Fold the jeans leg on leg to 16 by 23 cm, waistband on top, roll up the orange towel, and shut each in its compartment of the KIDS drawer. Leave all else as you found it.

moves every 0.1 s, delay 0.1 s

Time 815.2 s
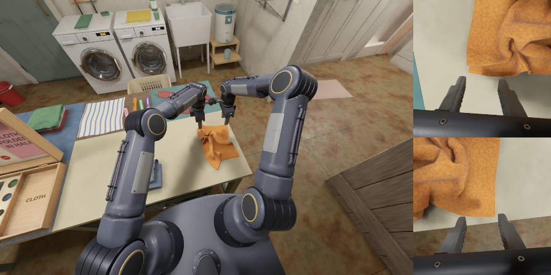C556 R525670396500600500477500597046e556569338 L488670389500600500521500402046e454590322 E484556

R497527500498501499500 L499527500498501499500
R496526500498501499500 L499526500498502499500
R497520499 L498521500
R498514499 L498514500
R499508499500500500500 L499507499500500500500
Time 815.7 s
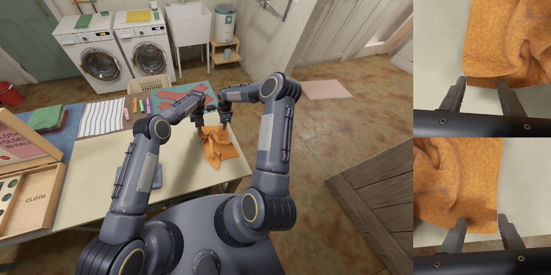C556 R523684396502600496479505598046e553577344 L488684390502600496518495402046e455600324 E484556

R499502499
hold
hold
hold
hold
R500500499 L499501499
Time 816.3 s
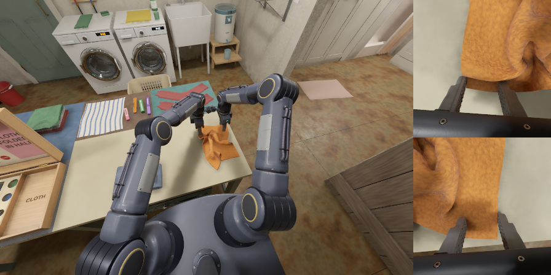C556 R523686396502600496479505598046e552579345 L487686390502600496518495402046e456602325 E484556

R500502499 L499502499
R500503499 L499503498
R499502499 L499502498
R499502498 L499502498
R500503498 L500502499
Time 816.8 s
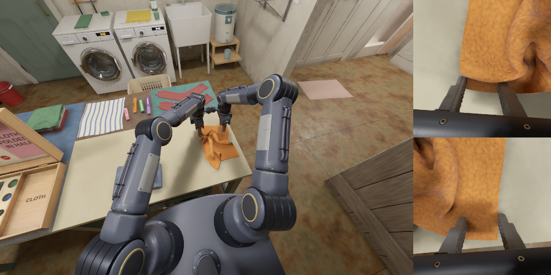C556 R523687396502600496479505598046e552579345 L487687390502600496518496402046e456602325 E484556

R500502498
L500502498
hold
L499503498
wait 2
R500502498499500500497 L500502498499500500497
L500502497
R500502497 L500503496
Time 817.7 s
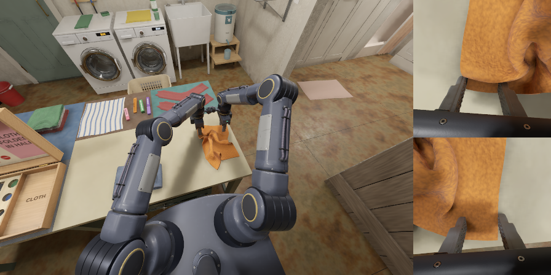C556 R523687397501600496479504598046e552580346 L488687390501600496518496402046e456603325 E484556

R500502496500500499496 L500503496500501499508
hold
R500502496499500500497 L500502495499500500497
R500502496
R500502495499500500497 L500502495
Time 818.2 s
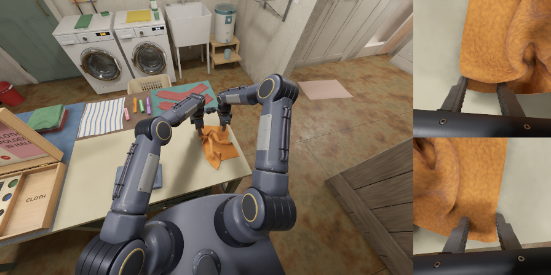C556 R523687396502600496479504598039e552579345 L488688390502600496518496402043e456602325 E484556

hold
R500502496499500499497 L500503495
R500502496 L500503496500500500497
R500502496500500500497 L500502496
R500502495 L500502496499500499497
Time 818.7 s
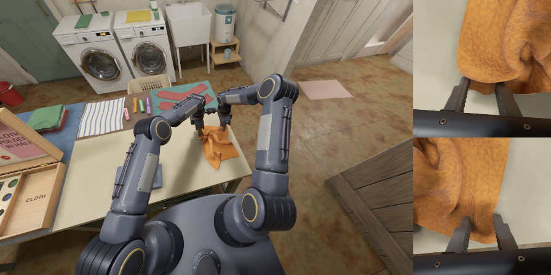C556 R523687395502600496479505598033e552579345 L488688389501600496518496402038e455601325 E484556

R500502496499500500497 L500503495
R500502496 L500503495499500500497
R500502496499500500497
L500503496500500500497
R500502497500500500497
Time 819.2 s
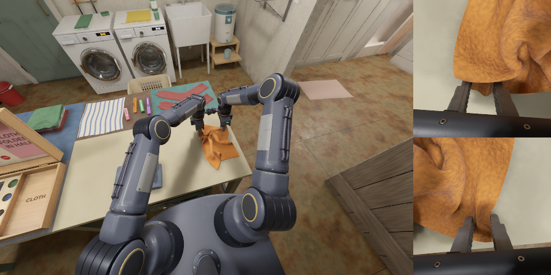C556 R523688394502600496479505598024e553578345 L488688388502600496518496402032e455600325 E484556

L499502497499500500497
R500502498500500499497
L500502498499500500497
R500502498499500500497
L500502498500500500497
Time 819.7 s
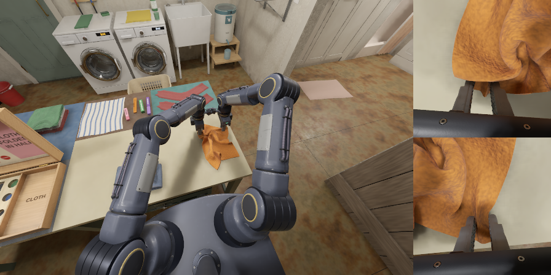C556 R524688394502600496479504598019e553578345 L488688388501600495518495402024e455600325 E484556

R500502498500500500497
L499502498500500500497
R500502498500500500497
L500502498500500500497
hold
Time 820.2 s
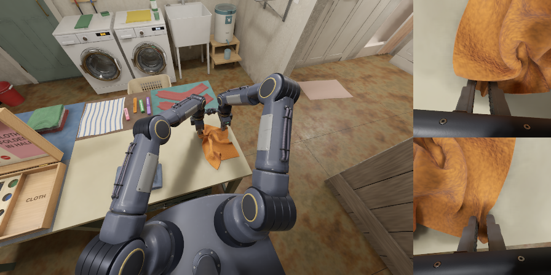C556 R524688394502600496479505598013e553578345 L488688388501600496518495402018e455600325 E484556

hold
R500502499500500500494 L499502498500500499492
R500502499500500500494 L499502498500500499492
L500504498499500500495
R499502499 L500502498
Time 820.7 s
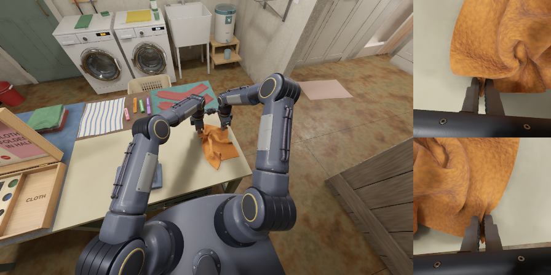C556 R524687394502600496479505598007e553578345 L488687388502600496518496402008e455600325 E484556

R499501499
hold
hold
R500502499
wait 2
R499496500500499500500 L497496498501499500500
R497489502501499500500 L493489497
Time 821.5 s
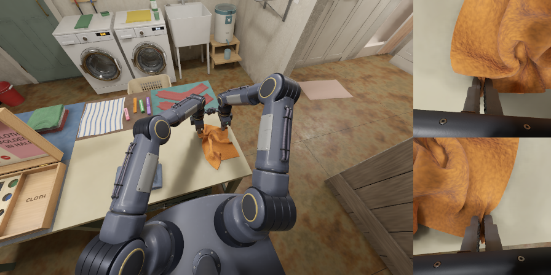C556 R524687394502600495479505598007e553578345 L488687388502600495518495402005e455600325 E484556

R495479503502498501500 L488480498502498501500
R494473503503497501490 L486473498503497501500
R494470504503498501500 L485470498504497501500
R492470504503498501500 L484470498503498501500
R491471504504498501500 L484471498504498501500
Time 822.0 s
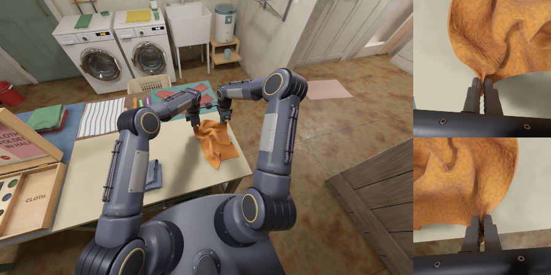C556 R521675396500600500476500597005e553572341 L481675387500600500522500402005e450588322 E484556

R492471503504499501500 L484471498505498501500
R492470503505499501500 L483470498505498502500
R490471503505499501500 L484471498505499502500
R489471502505499501500 L485472498505499501500
R489470502505499502500 L484471499505499501500
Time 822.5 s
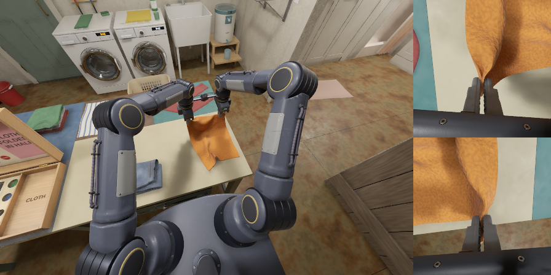C556 R517660399498600507474492596004e553564335 L473660387498600508524509403005e444575316 E484556

R489471502505499502500 L483471498505498501500
R488471502505499501500 L483470498505498502500
R487471501505499501500 L483471498505499502500
R487471500506499501500 L484472498505499501500
R490477500505499501500 L487477498504499501500
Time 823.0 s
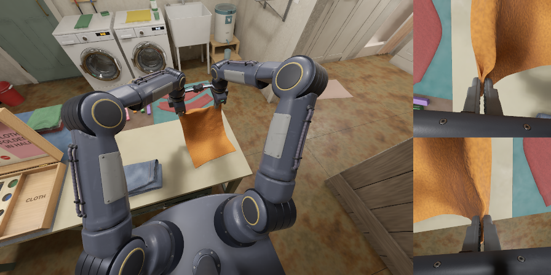C556 R510645400495599516473483595004e553558330 L465645386495598517526517405005e439564308 E484556

R492484500503499501500 L491483498503499501500
R496491500 L495491499
L498497499
hold
L500499499501500500500
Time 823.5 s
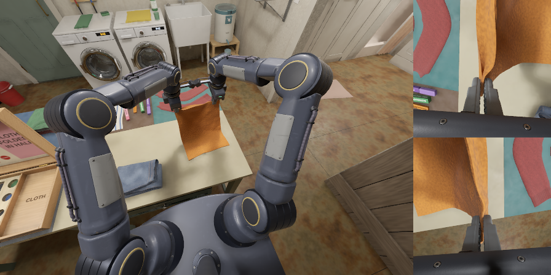C556 R508639400494598520472480594004e552555327 L461639386494598520527520406005e436560304 E484556

hold
hold
hold
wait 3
R499498499 L499499499
R498493500502500500500 L498494500501500500500
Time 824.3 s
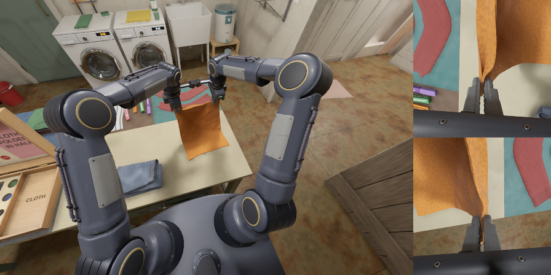C556 R508639400494598519472480594004e552555327 L461639386494598520527521406005e436560304 E484556

R497486502 L496486502502500501500
R496478504503501501500 L494478504504500501500
R495472506504501502500 L492473506504500501500
R495470507505500501500 L491470506504499501500
R495470507504500501500 L492469506504499501500
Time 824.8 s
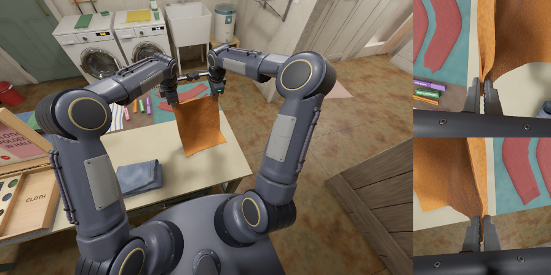C556 R506629403493597524473475593004e552553325 L459629389493597524527525407005e436558302 E484556

R495470506504500501500 L491469506505500502500
R495470507505500501500 L491470506505500502500
R495470506504501501500 L492470505504500501500
R495470507504501500500 L492470505503500501500
R495470507504500500500 L491470505503500501500
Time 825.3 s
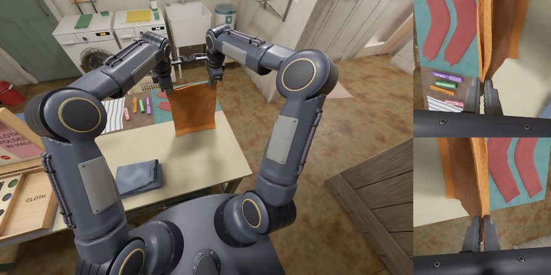C556 R503613407491595530474468591004e551551323 L455613393492595531526532409005e436555299 E484556

R496470506503500500500 L491470505503499501500
R496469506503501501500 L491469505503500502500
R496471506503501500500 L491471505503500502500
R496476505503501500500 L492476504503499501500
R498483504 L493483502502499501500
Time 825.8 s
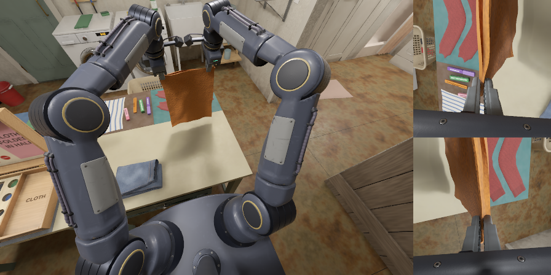C556 R500598410489593535474464589004e547551323 L451598396490593535526537411005e437555300 E484556

R500491502 L495491501
L497497500501500501500
hold
hold
L498500498
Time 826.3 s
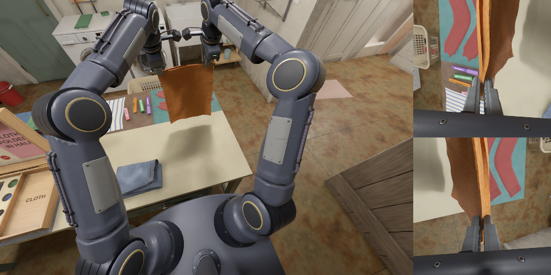C556 R499594411489593536474463589004e546551323 L450594397490592537526538411005e438556300 E484556

hold
hold
hold
hold
hold
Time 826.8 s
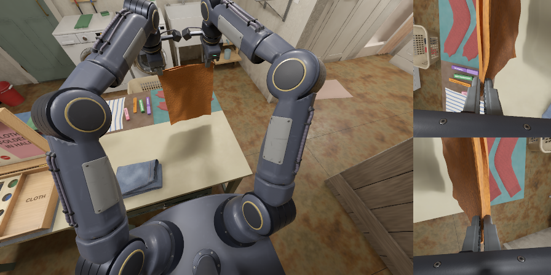C556 R499594411489593536474463589004e546551323 L450594397490592537526538411005e438555300 E484556

hold
hold
hold
hold
hold
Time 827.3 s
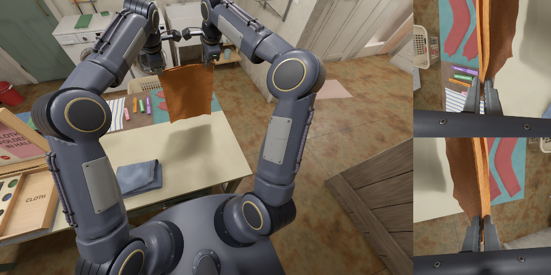C556 R499594411489593536474463589004e546551323 L450594397490592537526538411005e438555300 E484556

hold
hold
hold
hold
hold
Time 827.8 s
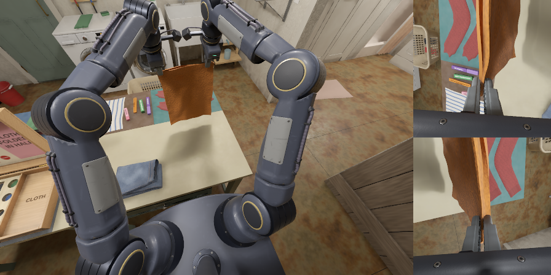C556 R499594411489593536474463589004e546551323 L450594397490592537526538411005e438555300 E484556

hold
hold
hold
hold
hold
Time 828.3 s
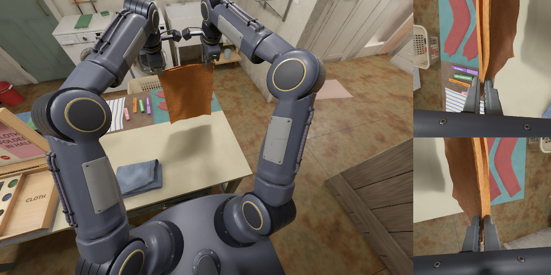C556 R499594411489593536474463589004e546551323 L450594397490592537526538411005e438555300 E484556

hold
hold
hold
hold
hold
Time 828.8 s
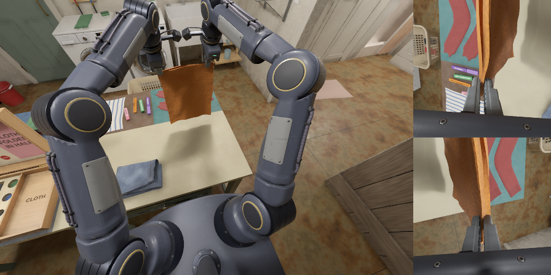C556 R499594411489593536474463589004e546551323 L450594397490592537526538411005e438555300 E484556

hold
hold
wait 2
R501506503501500499500 L497506502
R500513506 L496514505
R500522506 L496522506500499501500
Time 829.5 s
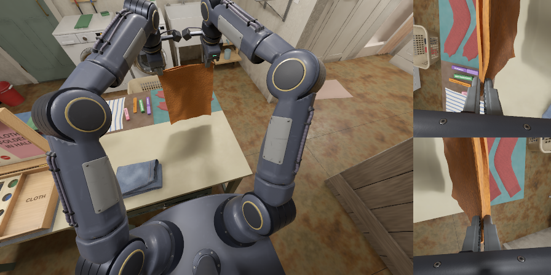C556 R499595411489593536474462589004e546551324 L450595397490592537526538411005e438556301 E484556

R500526503 L497525503
R503524495 L499524495
R506522487 L501522486500500501500
R508519478 L504519477
R509518473 L506518471
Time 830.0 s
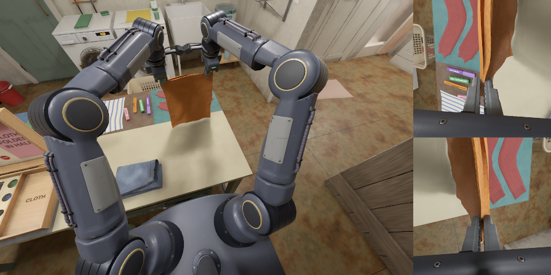C556 R499607411489593536474462589004e548551323 L450607397489593536526538411005e436555299 E484556

R510518472 L507518470
R510518474 L506517473499499500500
R509518475499501499500 L505518474498499500500
R509517474498501499500 L505517473498500500500
R509517474 L506517473498500500500
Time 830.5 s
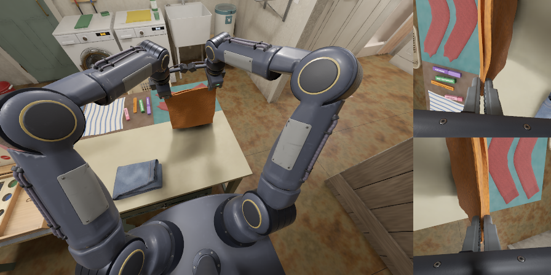C556 R503616397490593536474463589004e554546314 L454616383489593535526537411005e433548290 E484556

R510518475499500499500 L506517473
R510519476498500498500 L505519474499500500500
R509519476 L505519475499500499500
R508519476499501499500 L505520476498500500500
R509520476 L505520475498500500500
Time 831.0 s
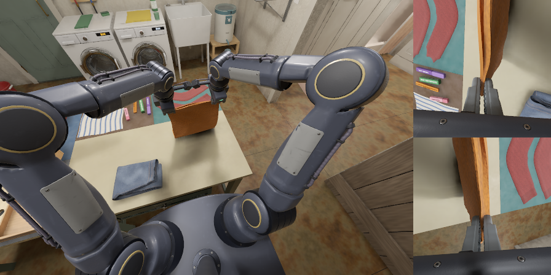C556 R506626385491594533473466590004e558543308 L458626371490594533526534410005e432545284 E484556

R509521477499501499500 L505520475
R508521477498501499500 L505521475499499500500
R508521477 L504521476498499500500
R508522477499500499500 L504522476
R508522477499500499500 L505522476498500500500
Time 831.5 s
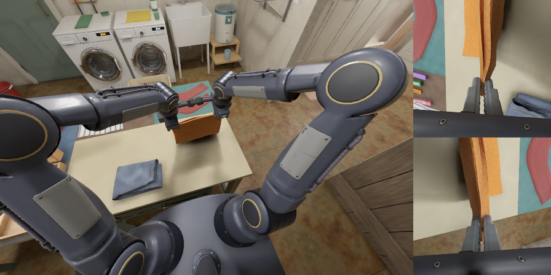C556 R510636373491595531474468591004e560542304 L461636359491595530527532409005e432543281 E484556

R508522477498501499500 L505522476
R508522477 L504522476498500500500
R508522476498500499500 L504522476
R508522476 L505522475498499500500
R509522477498501499500 L505522475498499500500
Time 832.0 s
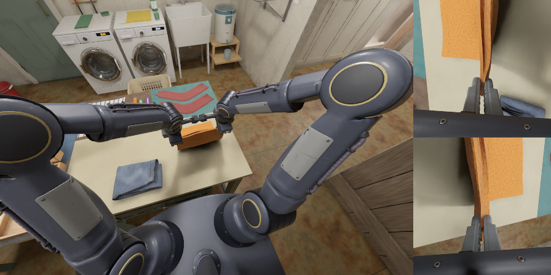C556 R513648362492595529473470592004e560541302 L465648348491595528527530408005e435542281 E484556

R508522477498501499500 L505523475497500500500
R508522477497500499500 L504523475497500499500
R508522477497500498500 L504522475497500499500
R508523476497501498500 L504522475497500500500
R508523476497501499500 L504523475496499500500
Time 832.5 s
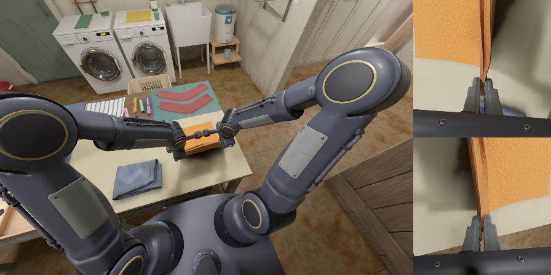C556 R517659351493597525473474593004e559542304 L468659336493597525527526407005e439543283 E484556

R508523476497500499500 L505523475496499500500
R508522477497500498500e492505514 L504522476496500499500
R508522476496501498500e489506515 L504523475496500499500
R508522476496501498500e485506516 L504523475
R508522476496501498500e482507517 L504523475496500500500
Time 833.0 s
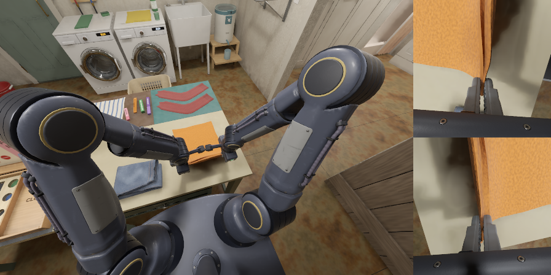C556 R520671339494598520472479594004e554543310 L471671325494598520528521406005e447545287 E484556

R509523475494501498500e483510520 L505523473493500499500
R508522475492501497500 L504522474491499498500
R507519478493500497500 L503518477492499498500
R506514484495500498500 L502514482494500499500
R505508490496501499500
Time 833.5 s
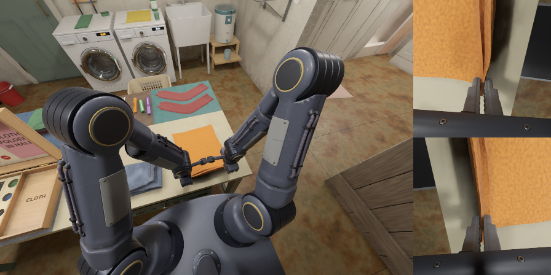C556 R523682328497599511472489595004e546548319 L475681314497599510528511405005e454549292 E484556

R503503494498501499500 L499503494498500500500
hold
hold
R502501498497501498500 L497501497496500500500
R502501498493501497500 L497501497493500499500
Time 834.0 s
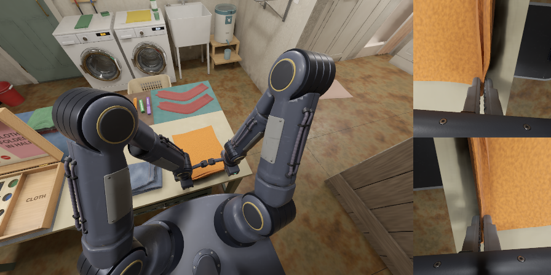C556 R524683326498600508472491596004e546549321 L475683312498600508528508404005e455551294 E484556

R501500499490501496500 L497501497489499498500
R501500498487501495500 L498500497486499497500
R501500498485500495500 L498500498484500496500
R501500498484500495500 L498500498484500496500
R501499498485501495500 L498500497485500496500
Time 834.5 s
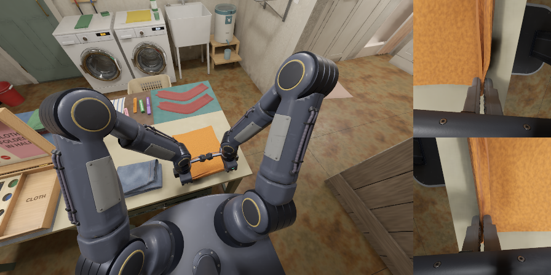C556 R524684327504599490472511596004e553554326 L475683312503599489528489405005e437558302 E484556

R501499498485501495500 L498500498485500496500
R500499499485500495500 L498500498485500496500
R500499500485500496500 L498500499484500495500
R501500501485501496500 L498500500484500495500
R500500501485501495500 L498500500484500496500
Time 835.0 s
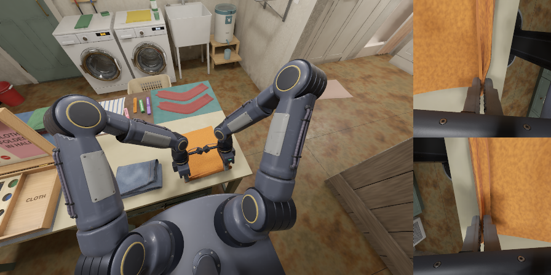C556 R523683327511593464475537589004e556562333 L475683313510593464526462411005e425569309 E484556

R500500501484500495500 L498501500485500496500
R500500501485500495500 L498501500485500496500
R500501501485500495500 L498501500485500496500
R501501501485500495500 L498500501485500496500
R501500501485500495500 L498500501484501496500
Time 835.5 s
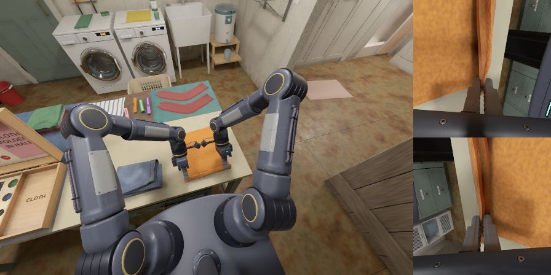C556 R523684329517579441479562576004e554574342 L474684315517579441523439425005e420582316 E484556

R501500501486500495500 L498500500485501496500
R501501501488500496500 L498500499488500497500
R501501500491500497500 L498500499491500497500
R501500499495500498500
L499500498497500500500
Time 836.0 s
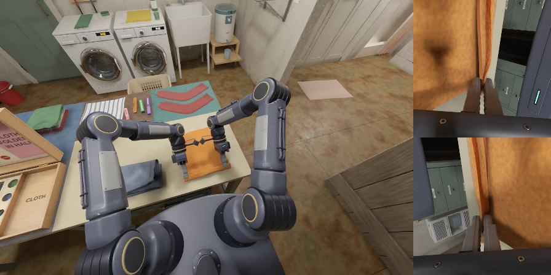C556 R522684330521563425483578560004e550585348 L474684316522563425518422440005e419594320 E484556

hold
hold
L500499499501500500500
hold
hold
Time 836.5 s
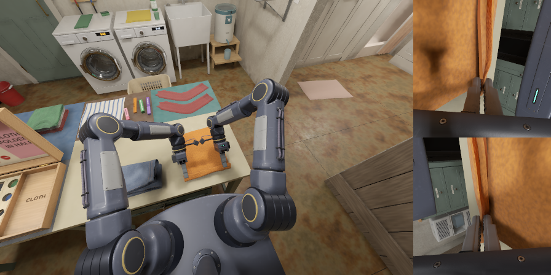C556 R522684330522561424484579559004e550585348 L474684316522562425518421441005e419594320 E484556

hold
L499500498498500500510
hold
hold
hold
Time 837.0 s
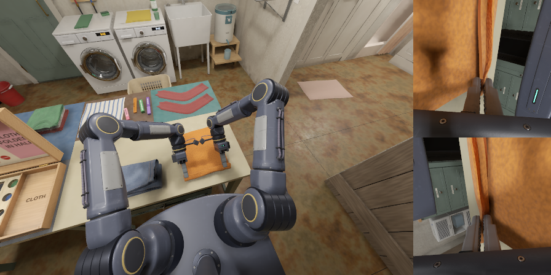C556 R522684330522561424484579559004e550585348 L474684316522561424518421441013e419595320 E484556

hold
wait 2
L500498500500501500500
L499496502
L498492506
L497489510501501500500
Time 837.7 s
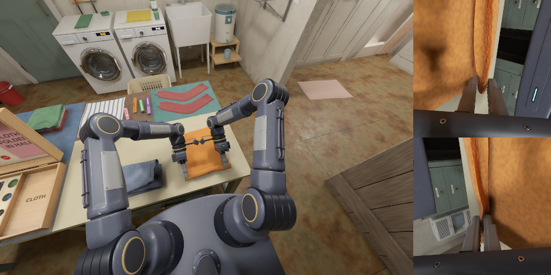C556 R523684330522561424484579559004e550585348 L474683317522561424518421442015e420595320 E484556

L497488512503501500500
L497488511504500501500
L498490508509500502500
L500494504514500503500
L501495502517500505500
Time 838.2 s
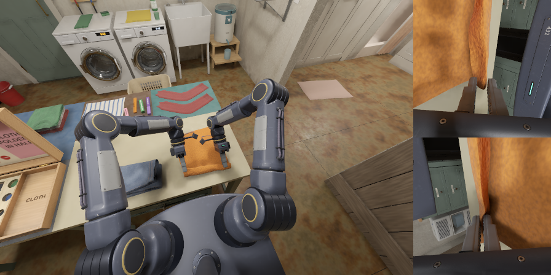C556 R523684330522561424484579559004e550585348 L472678322520567428519425436015e420589318 E484556

L502495502517500505500
L503495502517500505500
L503495502517500505500
L505495500517500505500
L506495499517500504500
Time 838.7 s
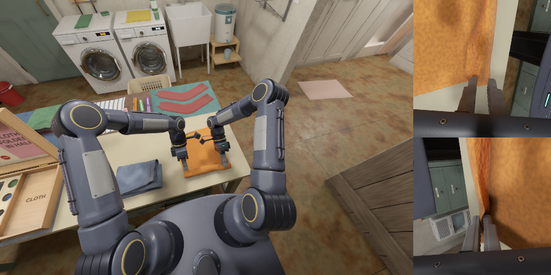C556 R523684330522561424484579559004e550585349 L474675324513587453524451416015e422573311 E484556

L507496498517500505500
L508497497517500505500
L510497495517500505500
L511497492517500505500
L510498492514500504500
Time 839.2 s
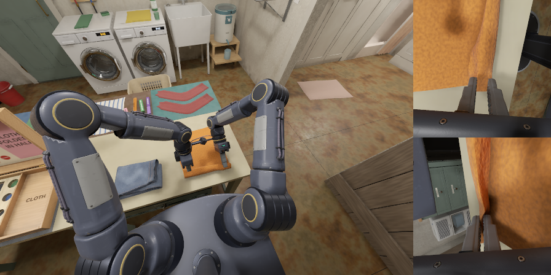C556 R523684330522561424484579559004e550586349 L478673323505598483527482405015e430559303 E484556

L508499493511500503500
L504499496506500502500
L502499497
hold
hold
